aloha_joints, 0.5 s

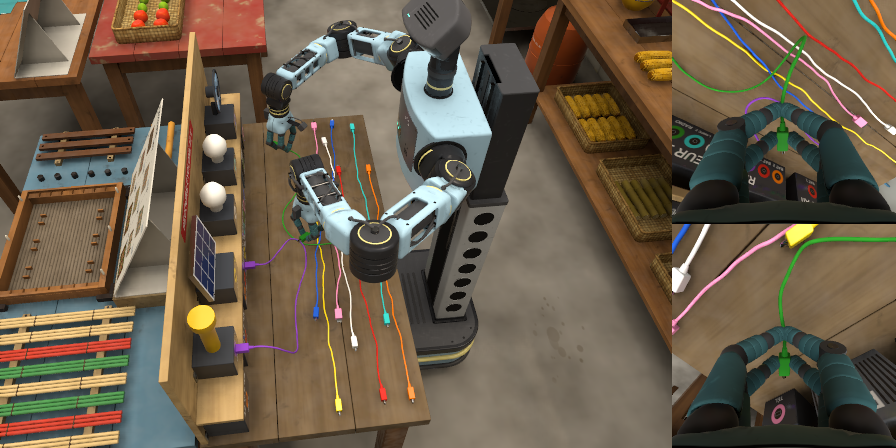R joints 60 57 -68 112 74 -92 -4, 437 -234 68, 0 0 -100, 58 82 0, 0, tips 19 -5 130, 19 5 132, -19 12 131, -19 -11 130. L joints 107 49 -111 126 95 -79 20, 373 152 126, 0 2 -100, -59 81 2, 0, tips 19 2 130, 19 -7 131, -19 -13 130, -19 10 130. Torso joints 651. Base. Camera 390 993 1229, -6 -61 -79, -100 10 0
[1.875, 0.862, -1.930, 2.199, 1.656, -1.371, 0.354, 0.00, 0.019, 0.002, 0.130, 0.019, -0.007, 0.131, -0.019, -0.013, 0.130, -0.019, 0.010, 0.130, 1.045, 1.003, -1.180, 1.957, 1.289, -1.612, -0.064, 0.00, 0.019, -0.005, 0.130, 0.019, 0.005, 0.132, -0.019, 0.012, 0.131, -0.019, -0.011, 0.130, 0.651, 0.000, 0.000, 0.000]

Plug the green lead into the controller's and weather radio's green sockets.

[1.682, 0.402, -1.906, 1.742, 1.626, -1.268, -0.048, 0.00, 0.019, -0.031, 0.103, 0.019, 0.039, 0.086, -0.019, 0.033, 0.090, -0.019, -0.035, 0.088, 1.072, 0.880, -1.229, 1.862, 1.250, -1.602, -0.426, 0.00, 0.019, 0.029, 0.103, 0.019, -0.041, 0.084, -0.019, -0.035, 0.088, -0.019, 0.034, 0.089, 0.652, 0.000, 0.000, 0.000]
